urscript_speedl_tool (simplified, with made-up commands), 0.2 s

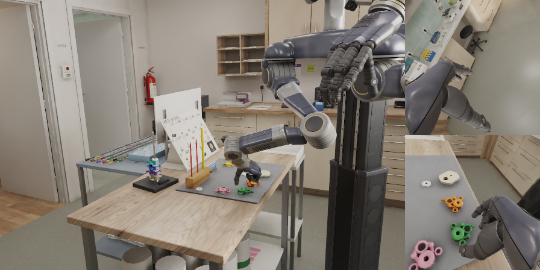R 157 493 1261, -18 90 39, 90 0 43, 40, tips 15 9 124, 15 85 125, 6 44 74, -10 40 67, -21 39 60. L 259 67 576, 0 100 0, 92 0 40, 96, tips 15 12 123, 21 -106 124, 4 -106 125, -13 -107 122, -28 -104 102. Base. Camera 565, -1 23 97, 100 4 0

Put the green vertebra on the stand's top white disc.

right: speedl(in_tool([-0.005, 0.008, 0.002, 0.00, 0.00, 0.02]), a=5)
right: rq_move(148)
right: set_thumb([0.000, 0.000, 0.000])
right: set_index([0.000, 0.000, 0.000])
right: set_middle([0.000, 0.000, 0.000])
right: set_ring([0.000, 0.000, 0.000])
right: set_little([0.000, 0.000, 0.000])
left: speedl(in_tool([0.000, 0.000, 0.000, 0.00, 0.00, 0.00]), a=5)
left: rq_move(0)
left: set_thumb([0.000, 0.000, 0.000])
left: set_index([0.000, 0.000, 0.000])
left: set_middle([0.000, 0.000, 0.000])
left: set_ring([0.000, 0.000, 0.000])
left: set_little([0.000, 0.000, 0.000])
set_base([0.000, 0.000, 0.00])
